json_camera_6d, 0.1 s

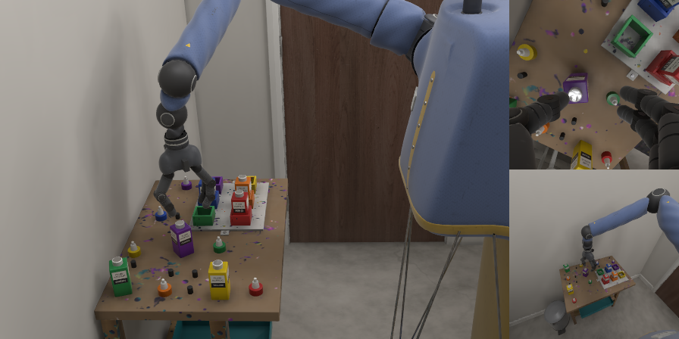R -178 93 1592, 10 88 47, 89 -29 36, 69, tips 0 -47 177, 15 45 178, -15 45 178. Base. Camera 946, -6 -89 -46
{"arm": {"position": [-0.178, 0.093, 1.592], "rotation": [-0.452, -0.383, 0.806, 0.887, -0.291, 0.359], "gripper": 0.069, "thumb": [0.000, -0.047, 0.177], "index": [0.015, 0.045, 0.178], "middle": [-0.015, 0.045, 0.178]}, "base": [0.000, 0.000, 0.000]}

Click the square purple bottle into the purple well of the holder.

{"arm": {"position": [-0.197, 0.110, 1.581], "rotation": [-0.532, -0.362, 0.765, 0.842, -0.321, 0.433], "gripper": 0.070, "thumb": [0.000, -0.046, 0.176], "index": [0.015, 0.046, 0.178], "middle": [-0.015, 0.045, 0.178]}, "base": [0.000, 0.000, 0.000]}
